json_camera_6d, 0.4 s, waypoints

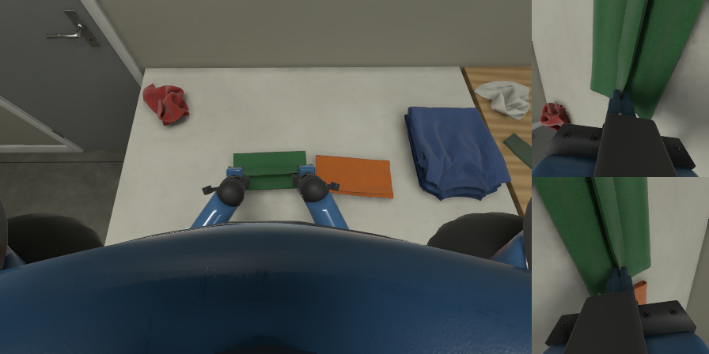R 130 -16 866, -2 -25 97, -2 -97 -25, 4. L -100 -8 860, -1 -25 97, 2 97 25, 4. Base. Head 0 69. Camera 1653, 0 -36 -93
{"right": {"position": [0.130, -0.016, 0.866], "rotation": [-1.000, 0.027, -0.012, -0.023, -0.968, -0.249], "gripper": 0.004}, "left": {"position": [-0.100, -0.008, 0.860], "rotation": [1.000, -0.022, 0.005, 0.020, 0.968, 0.249], "gripper": 0.004}, "base": [0.000, 0.000, 0.000], "head": [-0.002, 1.201]}

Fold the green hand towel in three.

{"right": {"position": [0.130, -0.011, 0.853], "rotation": [-1.000, 0.021, -0.002, -0.021, -0.981, -0.192], "gripper": 0.033}, "left": {"position": [-0.100, -0.003, 0.850], "rotation": [1.000, -0.022, 0.007, 0.020, 0.981, 0.191], "gripper": 0.032}, "base": [0.000, 0.000, 0.000], "head": [-0.002, 1.201]}
